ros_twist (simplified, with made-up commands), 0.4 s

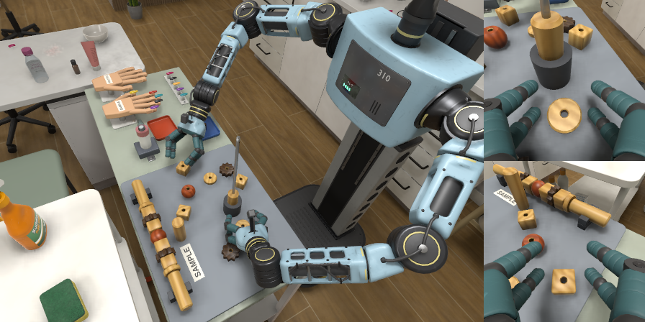R 569 -210 91, 65 50 -58, 61 -79 0, 50, tips 19 -33 131, 19 33 131, -19 33 131, -19 -33 131. L 485 52 40, -20 -80 -57, -97 25 -1, 59, tips 19 38 131, 19 -37 131, -19 -37 131, -19 37 131. Base. Camera 732 381 825, -35 -52 -78, -87 48 7

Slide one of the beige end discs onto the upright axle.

right_twist: {linear: {x: 0.000, y: 0.000, z: 0.000}, angular: {x: 0.00, y: 0.00, z: 0.00}}
right_gripper: {position: 0.051}
right_thumb: {thumb_x: 0.000, thumb_y: 0.000, thumb_z: 0.000}
right_index: {index_x: 0.000, index_y: 0.000, index_z: 0.000}
right_middle: {middle_x: 0.000, middle_y: 0.000, middle_z: 0.000}
right_ring: {ring_x: 0.000, ring_y: 0.000, ring_z: 0.000}
left_twist: {linear: {x: 0.000, y: 0.000, z: 0.000}, angular: {x: 0.00, y: 0.00, z: 0.00}}
left_gripper: {position: 0.044}
left_thumb: {thumb_x: 0.000, thumb_y: -0.023, thumb_z: -0.002}
left_index: {index_x: 0.000, index_y: 0.036, index_z: -0.005}
left_middle: {middle_x: 0.000, middle_y: 0.036, middle_z: -0.005}
left_ring: {ring_x: 0.000, ring_y: -0.036, ring_z: -0.005}
cmd_vel: {linear: {x: 0.000, y: 0.000}, angular: {z: 0.000}}
